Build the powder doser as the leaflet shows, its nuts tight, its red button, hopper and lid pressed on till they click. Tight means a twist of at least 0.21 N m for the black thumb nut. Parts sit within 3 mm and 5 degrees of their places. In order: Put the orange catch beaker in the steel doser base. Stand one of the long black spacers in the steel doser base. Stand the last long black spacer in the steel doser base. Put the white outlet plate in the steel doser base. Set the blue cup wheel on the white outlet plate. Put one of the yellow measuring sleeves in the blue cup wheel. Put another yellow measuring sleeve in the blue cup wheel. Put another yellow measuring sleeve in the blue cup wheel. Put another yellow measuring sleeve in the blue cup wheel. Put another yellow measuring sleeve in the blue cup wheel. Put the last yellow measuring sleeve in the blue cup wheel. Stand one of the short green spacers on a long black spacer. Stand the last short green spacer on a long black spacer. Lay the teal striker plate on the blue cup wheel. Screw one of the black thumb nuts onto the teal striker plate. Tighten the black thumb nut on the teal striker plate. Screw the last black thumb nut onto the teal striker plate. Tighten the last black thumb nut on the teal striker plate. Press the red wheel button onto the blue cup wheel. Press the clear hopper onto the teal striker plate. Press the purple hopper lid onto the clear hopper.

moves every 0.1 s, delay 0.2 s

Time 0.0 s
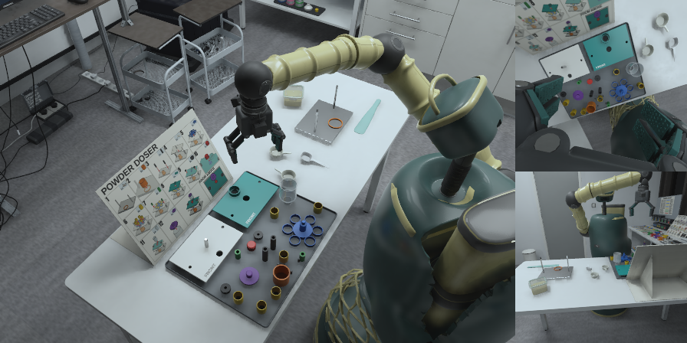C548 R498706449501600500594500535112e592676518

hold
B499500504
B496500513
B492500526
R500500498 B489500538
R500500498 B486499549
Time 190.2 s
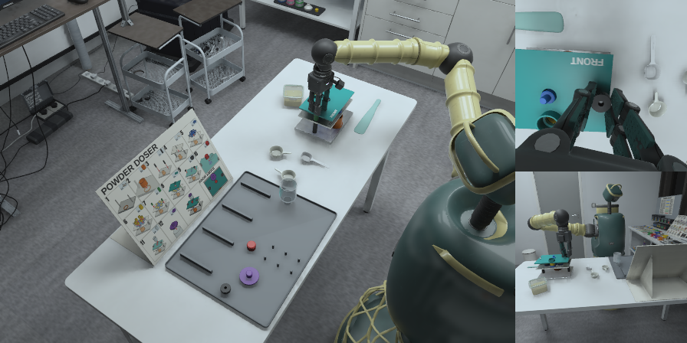C548 R555760558501600499416500446025e674718573

R499500500500551500500
R500500500500551500500
R500500500500551500500e500497499
R500500500500551500500
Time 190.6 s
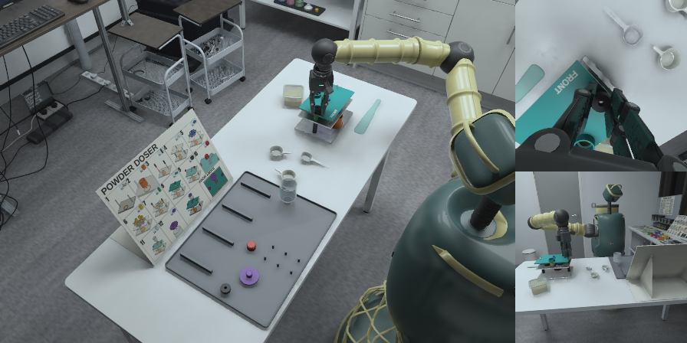C548 R555760558500600499402501522025e674716572

R500500500500550500500
R500500500500551499500e500493498
R500500500500551499500
R500499500500551500500e500496499
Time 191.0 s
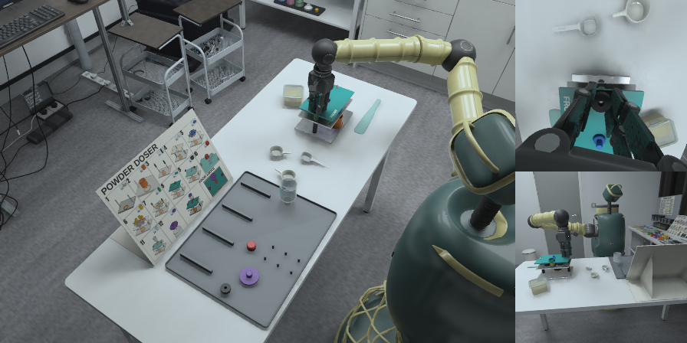C548 R555760558500600500446501584025e674714572

R500499500500551500500
R500499500500551500500e499494498
R500499499500551500500
R500499499499551500500e500495498
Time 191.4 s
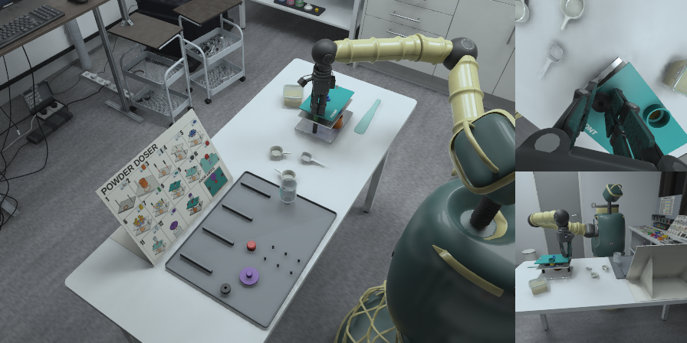C548 R555760558500600500522500598025e675712571

R500499499499550500500
R500499499500550500500e500494498
R500499499500551500500
R500499499499551500500e501494498
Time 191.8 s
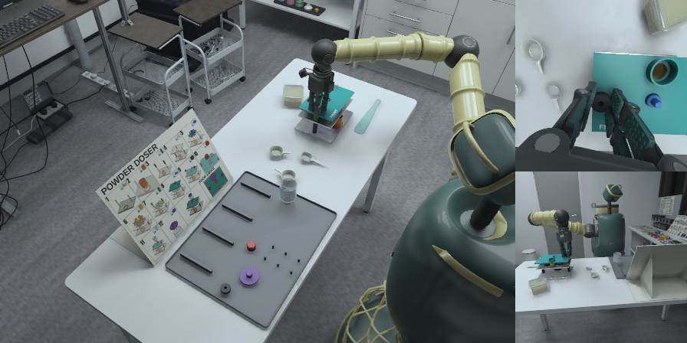C548 R555760558501600500584499554025e675709570

R500499499500551500500
R500499499500551500500e501495498
R499499499500551500500
R499499499500551501500e501494498
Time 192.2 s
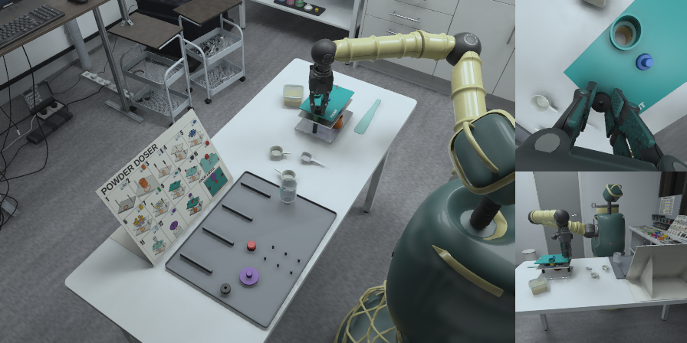C548 R555760558501600500598499478025e675706569

R499499499500549501500
R499499499500533500500
R499499499500513500500
hold
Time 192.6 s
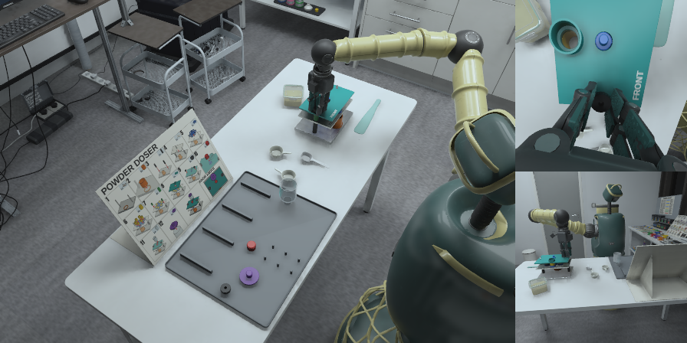C548 R555760558501600500558499418025e675702568

hold
R499499499500478501510e501506502
R499499499500456501500
R499499499500449500500e500510504
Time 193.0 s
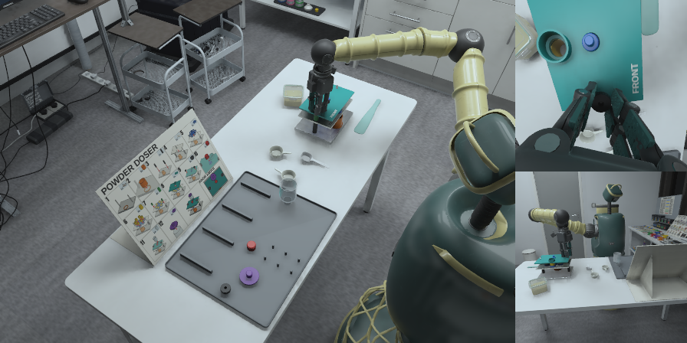C548 R555760558501600500556499417025e675703568

R500499499500448500500
R500501500500449500500
R500500500500449500500e500508503
R500499499500449500500
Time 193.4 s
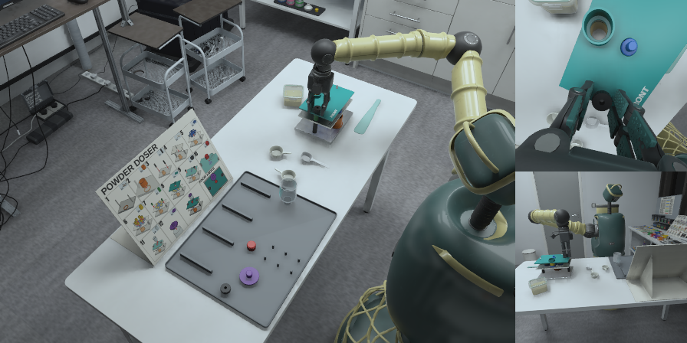C548 R555760558501600500598499481035e675706569

R500500500500449500500e500507502
R500499500500449500500
R500500499500449500500e499509503
R500500499500449500500
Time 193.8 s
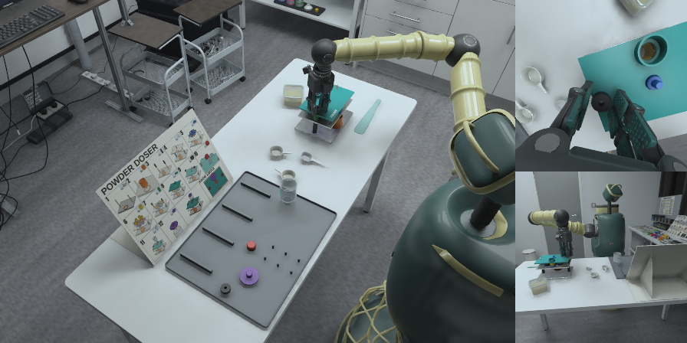C548 R555760558500600500583500556035e675709570

R500500500500450500500
R500499500501450500500e499506502
R500499499501449500500
R500500499500449500500
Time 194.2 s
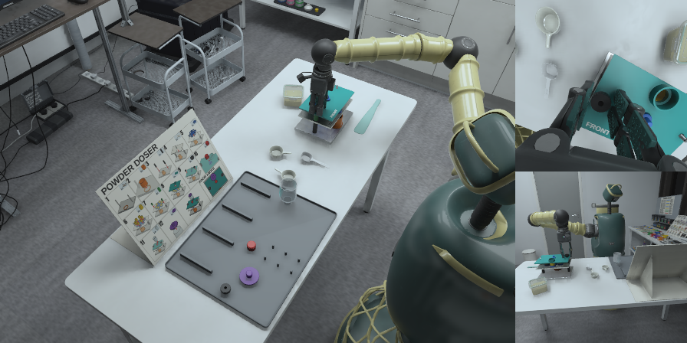C548 R555760558501600499519500598035e674712571

R500500499500449500500e499507502
R500500499500449500500
R500500500500450500500
R499499500500450500500e499504501
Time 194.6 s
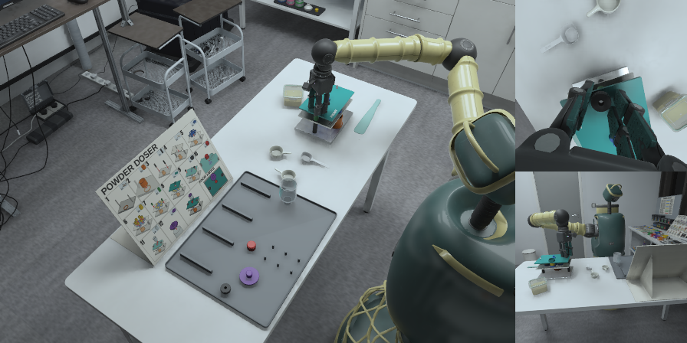C548 R555760558501600500444501583035e674715572

R499499499500449500500
R500500500500449500500e499507502
R500500500500449500500
R500500499500449500500
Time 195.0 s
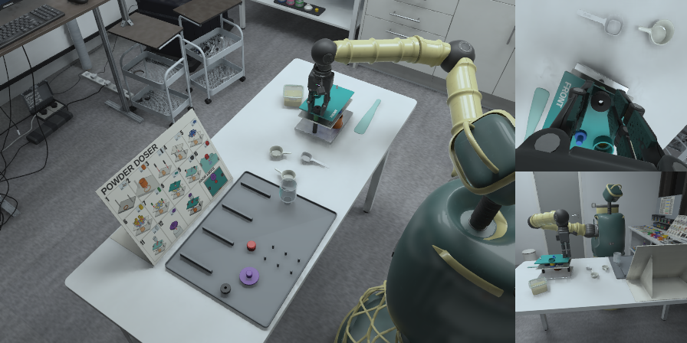C548 R555760558501600499402501519035e674717572

R500499499501450500500e500507502
R500499499500450500500
R500500500500449500500
R500500500500449500500
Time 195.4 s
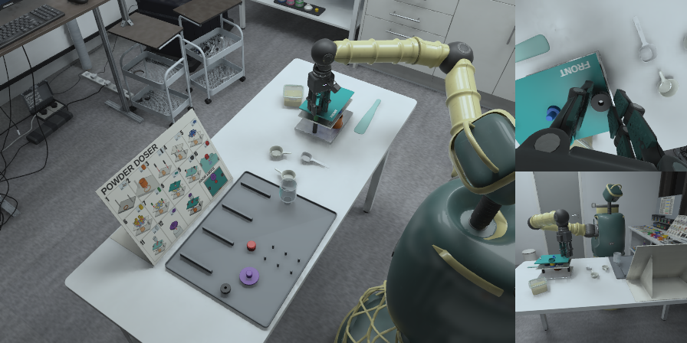C548 R555759558501600500417501444035e673719573

R500499499500453500500e500505501
R500500499500471500500
R500501500500494500485
R500500499500520500500
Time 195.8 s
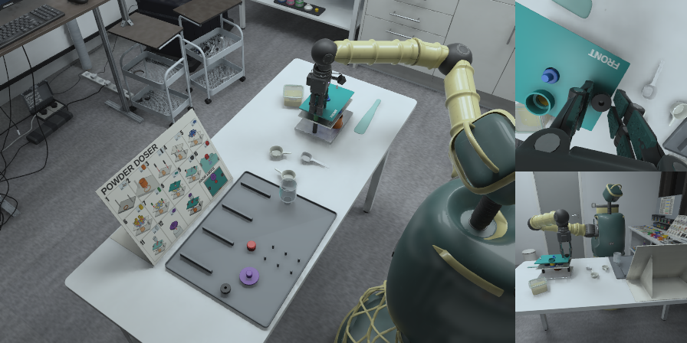C548 R555760558501600500474500403035e673721573

R500500499500541500500e501499500
R500499500500550500500
R500499500500551500500
R500499500500551500492e501497499
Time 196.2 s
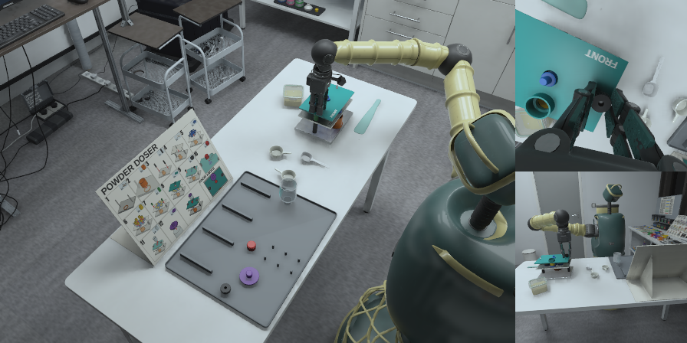C548 R555760558501600500440500420025e673720573

R500499500500551500500
R500499500500551500500
R500499500500551500500e501496499
R500499500500551500500
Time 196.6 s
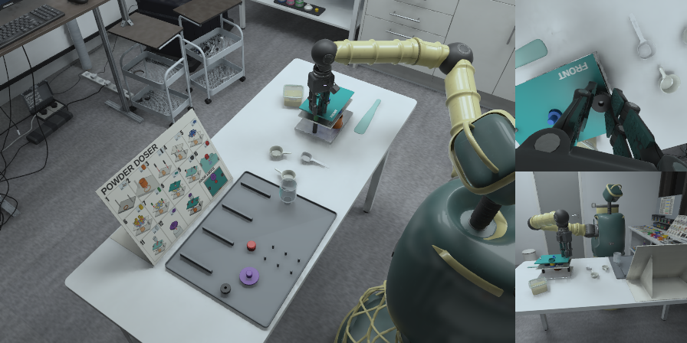C548 R555760558501600499401501486025e674717573

R500499500500551500500
R500499500500551500500e500494498
R500499500500551500500
R500499500500551500500e500496499
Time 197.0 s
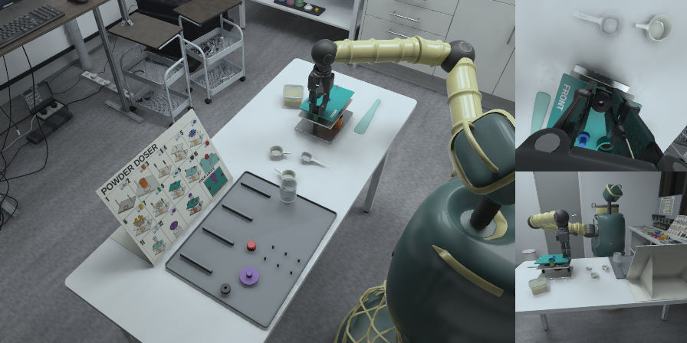C548 R555760558501600500421501561025e674715572

R500499500500551500500
R500499500500551500500e500494498
R500499500500551500500
R500499499500550500500e500494498
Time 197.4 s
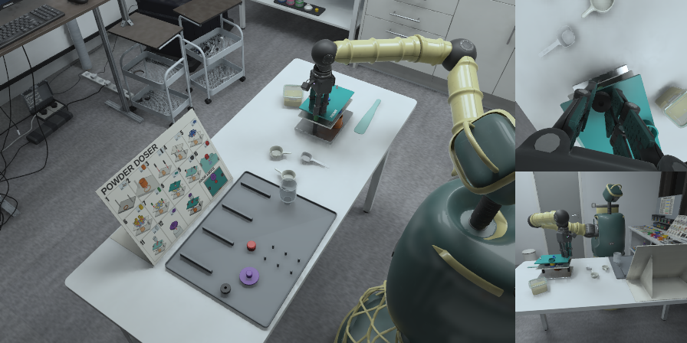C548 R555760558500600500487500599025e675713571

R500499499500551500500
R500499499500551500500e500496499
R500499499500551500500
R500499499500551500500
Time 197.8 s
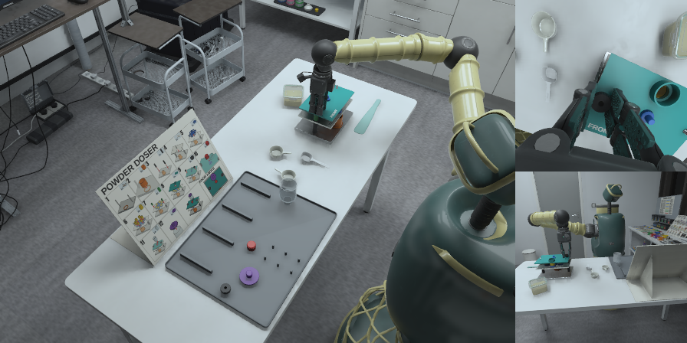C548 R555760558501600500561500579025e675710571

R500499499500551500500e501495498
R500499499500550500500
R500499499500550500500
R499499499500551500500e501494498
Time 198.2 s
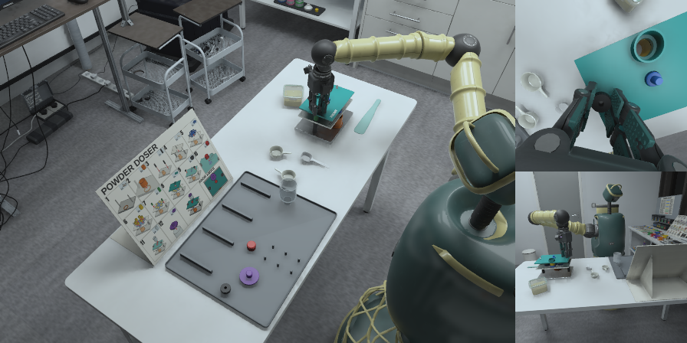C548 R555760558501600500599499513025e675708569

R499499499500551500500
R499499499500551500500e501494498
R499499499500547500500
R500499499500529501500
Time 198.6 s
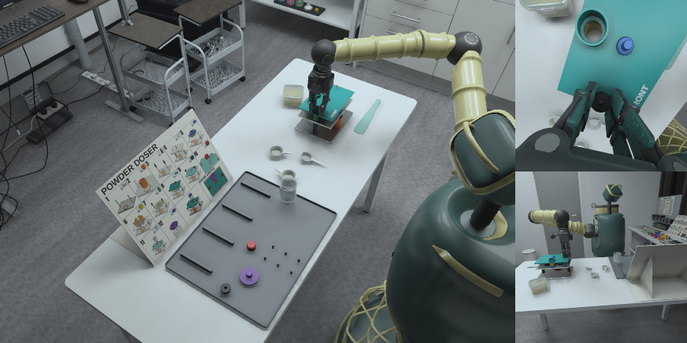C548 R555760558501600500579499439025e675704568

R500499499500510501500
hold
hold
R499499499500478500510e500505502
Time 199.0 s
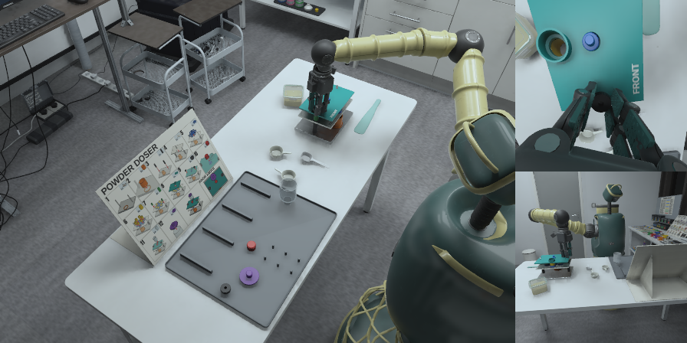C548 R555760558501600500553499415025e675703568

R499499499500456500500
R499499499500449501500e500508503
R500498499500449501500
R500500500500449500500e500509503
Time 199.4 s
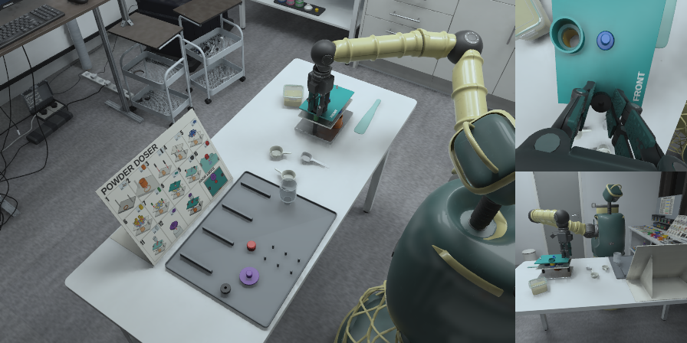C548 R555760558501600500583499445035e675705569

R500500500500449500500
R500500500500449500500e499508503
R500499499500449500500
R500500499500449500500e499506502
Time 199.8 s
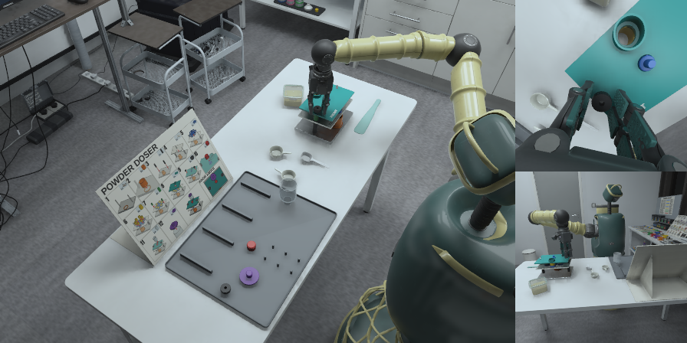C548 R555760558500600499598500520035e675709570

R500500500501450500500
R500499500501450500500e499507502
R500499499500449500500
R500500499500449500500
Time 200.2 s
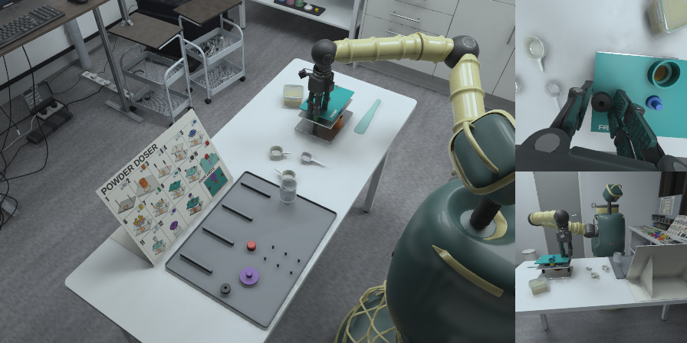C548 R555760558500600500555500583035e675711571

R500500500500449500500e499506502
R500500499500449500500
R499500499500450500500e498506502
R500499499501450500500
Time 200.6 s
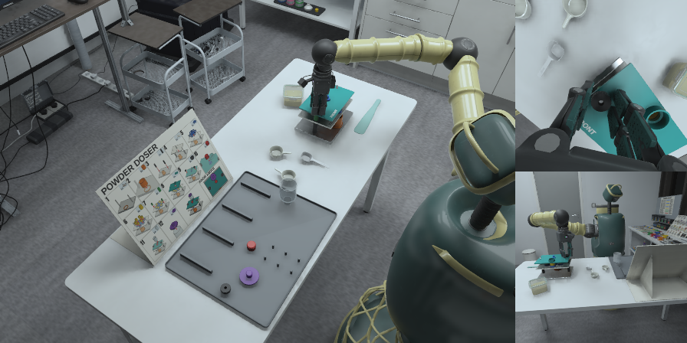C548 R555760558501600499480501598035e674714571

R500499500501449500500e499506502
R500500500500449500500
R499500500500449500500
R500500499500449500500e499505501
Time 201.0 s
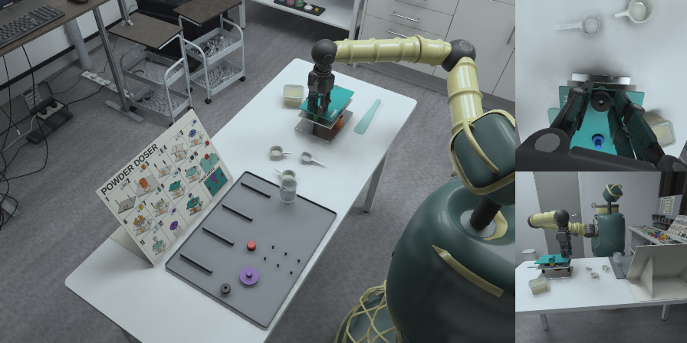C548 R555760558501600500416501555035e674716572

R500499499500450500500
R500500500500450500500e499507502
R500499500500449500500
R500500499500449500500
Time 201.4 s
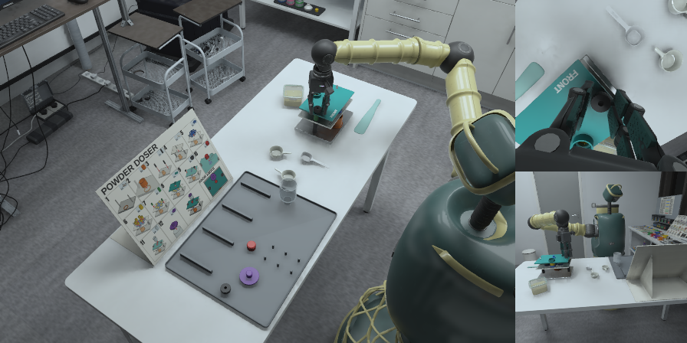C548 R555760558501600500402501480035e673718573

R500499499500449500500e500505501
R500500499500449500500
R500500500500453500500
R500500500500471500500
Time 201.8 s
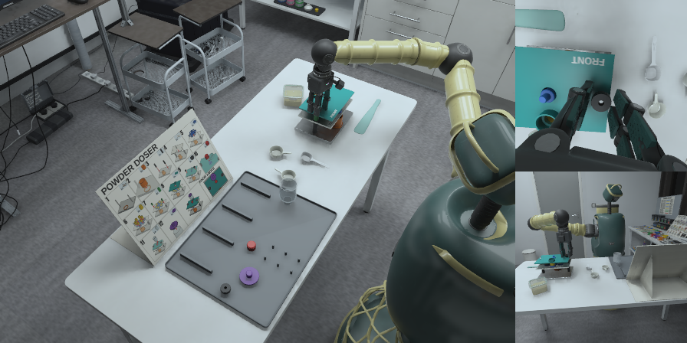C548 R555760558501600500445500416035e673720573

R500500499500494500485
R500501499500521500500e500503501
R500500499500541500500
R500500500500549500500
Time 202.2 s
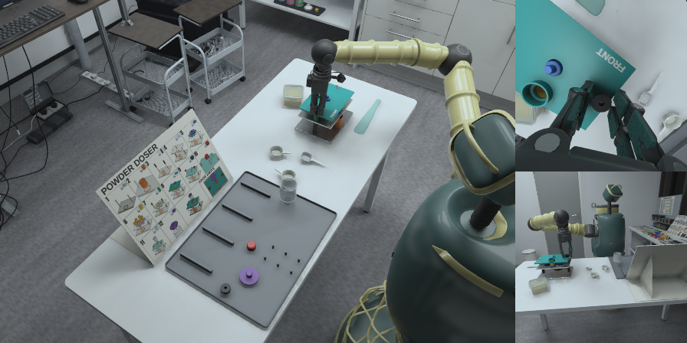C548 R555760558501600500471500404030e673721573

R500500500500551500500e501496499
R500500500500552500500
R500500500500551500490
R500500500500551500500e500497499
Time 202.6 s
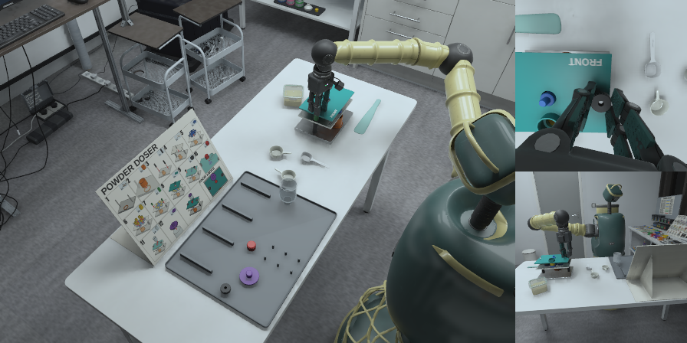C548 R555760558501600500414500450026e674719573

R500500500500551500500
R500500500500551500500
R500500500500551500500e500497499
R500500500500551500500
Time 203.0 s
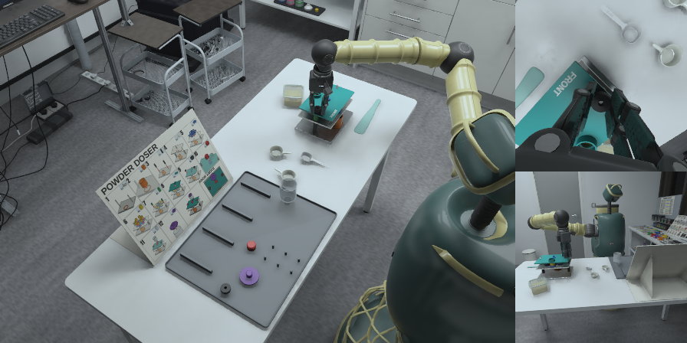C548 R555760558501600500403501526026e674716572

R500499500500551500500
R500499500500551500500e500496499
R500499500500550500500
R500499500500551500500
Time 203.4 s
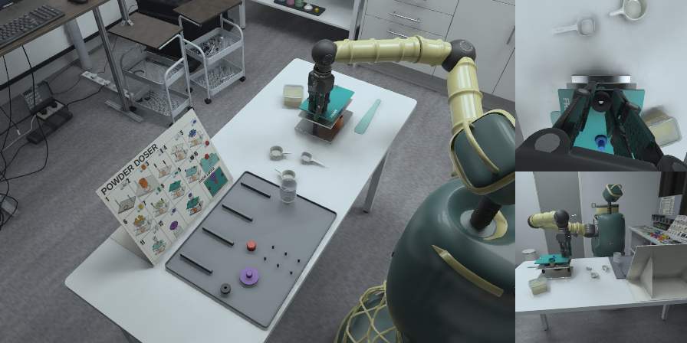C548 R555760558500600500450500587026e674715572

R500499499500551500500e500494498
R500499499500551500500
R500499499500551500500e500494498
R500499499499551500500
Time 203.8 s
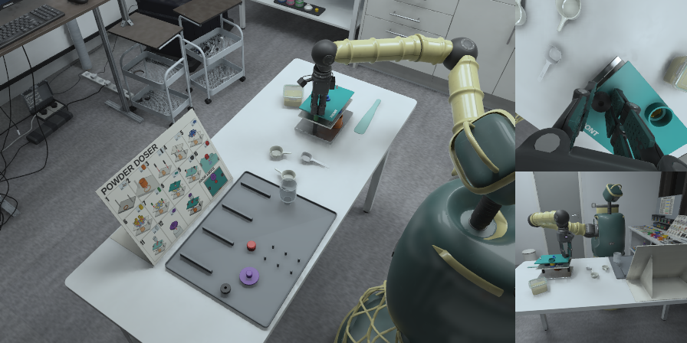C548 R555760558500600500526500597026e675712571

R500499499499550500500e500495498
R500499499500550500500
R500499499500551500500e500494498
R500499499500551500500
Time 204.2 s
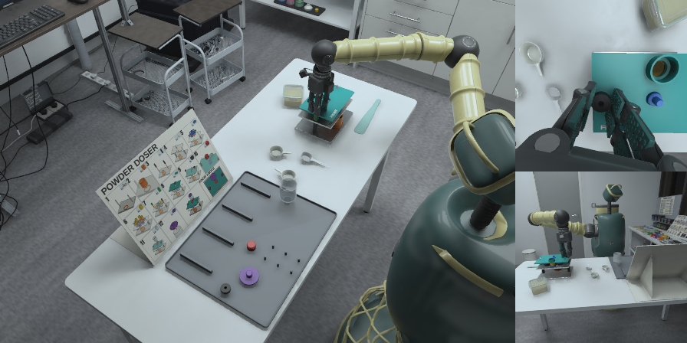C548 R555760558501600500586499550026e675709570

R499499499500551500500e500494498
R499499499500551500500
R499499499500551500500e501494498
R500499499500551500500
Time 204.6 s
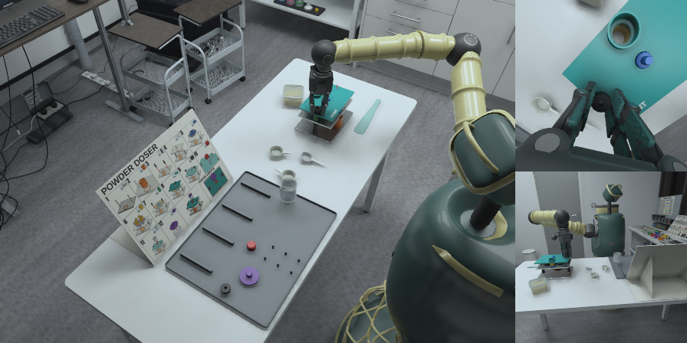C548 R555760558501600500597499474026e675706569

R500499499500547500500
R499499499500529500500e501497499
hold
hold
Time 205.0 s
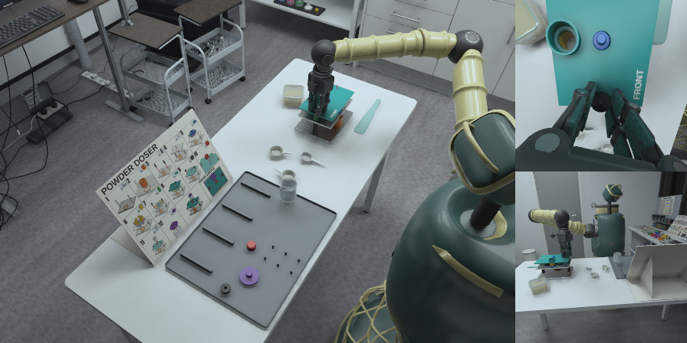C548 R555760558501600500556499417026e675703568

hold
R499499499500478500510
R500499499500456500508e501507503
R500498499500449501500
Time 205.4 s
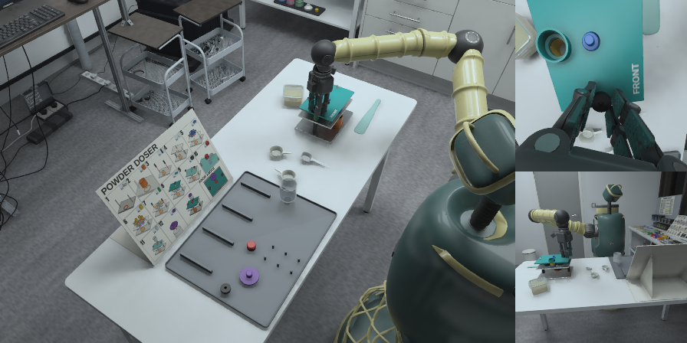C548 R555760558501600500557499418026e675704568

R500500500500449500500e500508503
R499500500500449500500
R499500500500449500500e499509503
R501499499500449500500
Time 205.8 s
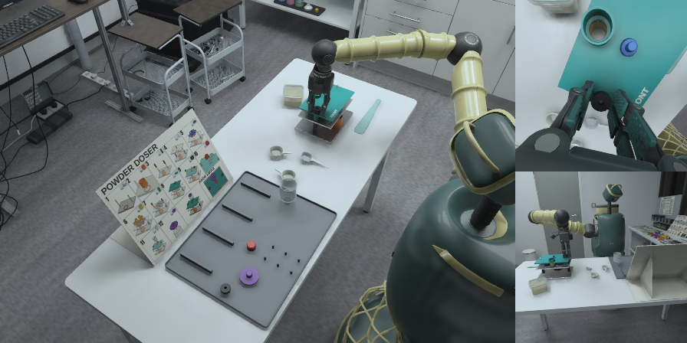C548 R555760558501600500598499481034e675707569

R501500500500449500500
R500500500500450500500e499506502
R499500499500450500500
R500500500500449500500e499507502
